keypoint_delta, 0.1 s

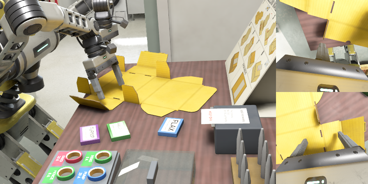R -137 519 1151, 25 96 -15, -53 1 -85, 102. L -164 502 1419, 0 100 0, -53 0 -85, 0. Base. Camera 1377, -4 42 90, 100 9 0

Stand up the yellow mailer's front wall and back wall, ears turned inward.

R495523505516493487516490487 L500512501499499499499499499
